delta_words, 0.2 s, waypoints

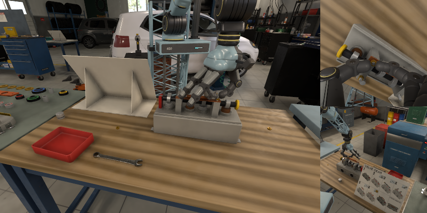R 203 230 498, 0 100 -1, -95 0 -30, 8, tips 0 -17 157, 30 123 158, 0 14 159, -30 124 157. Base. Camera 394, 0 47 88, 100 0 0

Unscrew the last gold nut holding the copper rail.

R right 0 ccw 4 close 8t500504498i500498502m500493497r500496503 B500500500
